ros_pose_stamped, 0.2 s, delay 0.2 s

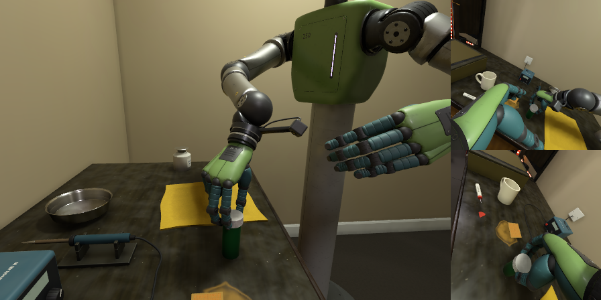R 592 226 89, 1 0 -100, 92 40 1, 34, tips 16 20 125, 25 69 125, 6 68 125, -10 43 56, -22 42 51. L 454 360 245, 17 -85 -50, -98 -19 -1, 96, tips 16 13 123, 21 -105 125, 4 -107 125, -12 -107 122, -28 -105 102. Camera 820 576 334, -50 -82 -26, -85 52 1
right_pose: {position: {x: 0.5924, y: 0.2259, z: 0.0889}, orientation: {x: 0.547, y: 0.837, z: 0.000, w: 0.005}}
right_gripper: {position: 0.0339}
right_thumb: {thumb_x: 0.0164, thumb_y: 0.0197, thumb_z: 0.1246}
right_index: {index_x: 0.0246, index_y: 0.0694, index_z: 0.1254}
right_middle: {middle_x: 0.0060, middle_y: 0.0679, middle_z: 0.1253}
right_ring: {ring_x: -0.0099, ring_y: 0.0430, ring_z: 0.0557}
right_little: {little_x: -0.0219, little_y: 0.0417, little_z: 0.0511}
left_pose: {position: {x: 0.4544, y: 0.3599, z: 0.2451}, orientation: {x: 0.668, y: -0.552, z: 0.388, w: 0.315}}
left_gripper: {position: 0.0960}
left_thumb: {thumb_x: 0.0157, thumb_y: 0.0128, thumb_z: 0.1229}
left_index: {index_x: 0.0213, index_y: -0.1048, index_z: 0.1246}
left_middle: {middle_x: 0.0041, middle_y: -0.1066, middle_z: 0.1250}
left_ring: {ring_x: -0.0124, ring_y: -0.1066, ring_z: 0.1216}
left_little: {little_x: -0.0283, little_y: -0.1048, little_z: 0.1020}

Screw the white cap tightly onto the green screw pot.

right_pose: {position: {x: 0.5926, y: 0.2262, z: 0.0878}, orientation: {x: 0.546, y: 0.837, z: 0.000, w: 0.004}}
right_gripper: {position: 0.0185}
right_thumb: {thumb_x: 0.0174, thumb_y: 0.0557, thumb_z: 0.1126}
right_index: {index_x: 0.0214, index_y: 0.0501, index_z: 0.1194}
right_middle: {middle_x: 0.0057, middle_y: 0.0513, middle_z: 0.1185}
right_ring: {ring_x: -0.0100, ring_y: 0.0432, ring_z: 0.0553}
right_little: {little_x: -0.0215, little_y: 0.0418, little_z: 0.0513}
left_pose: {position: {x: 0.4543, y: 0.3600, z: 0.2451}, orientation: {x: 0.668, y: -0.552, z: 0.388, w: 0.315}}
left_thumb: {thumb_x: 0.0157, thumb_y: 0.0129, thumb_z: 0.1227}
left_index: {index_x: 0.0212, index_y: -0.1054, index_z: 0.1243}
left_middle: {middle_x: 0.0042, middle_y: -0.1060, middle_z: 0.1248}
left_ring: {ring_x: -0.0123, ring_y: -0.1068, ring_z: 0.1215}
left_little: {little_x: -0.0280, little_y: -0.1044, little_z: 0.1023}
